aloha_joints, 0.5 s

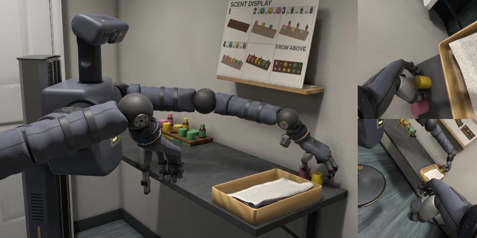R joints 84 105 -63 130 128 -75 -39, 304 -324 973, 0 0 -100, 39 92 0, 62, tips 15 9 125, 21 85 125, 4 85 126, -13 86 122, -27 88 109. L joints 89 9 -97 37 72 -50 8, 794 123 843, 13 28 -95, -91 40 0, 55, tips 15 -12 124, 24 -82 125, 7 -82 125, -10 -41 66, -21 -39 60. Torso joints 567. Base. Camera 436 -1190 1342, -9 97 -24, 100 9 1
[1.553, 0.150, -1.696, 0.654, 1.262, -0.865, 0.146, 0.58, 0.015, -0.012, 0.124, 0.024, -0.082, 0.125, 0.007, -0.082, 0.125, -0.010, -0.041, 0.066, -0.021, -0.039, 0.060, 1.460, 1.830, -1.098, 2.277, 2.238, -1.317, -0.677, 0.64, 0.015, 0.009, 0.125, 0.021, 0.085, 0.125, 0.004, 0.085, 0.126, -0.013, 0.086, 0.122, -0.027, 0.088, 0.109, 0.567, 0.000, 0.000, 0.000]

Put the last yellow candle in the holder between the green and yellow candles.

[1.548, 0.146, -1.696, 0.647, 1.260, -0.862, 0.145, 0.53, 0.015, -0.016, 0.124, 0.024, -0.078, 0.125, 0.007, -0.078, 0.125, -0.010, -0.041, 0.066, -0.021, -0.039, 0.060, 1.460, 1.830, -1.098, 2.277, 2.238, -1.317, -0.677, 0.65, 0.015, 0.009, 0.125, 0.021, 0.086, 0.125, 0.004, 0.086, 0.126, -0.013, 0.086, 0.122, -0.027, 0.088, 0.109, 0.567, 0.000, 0.000, 0.000]
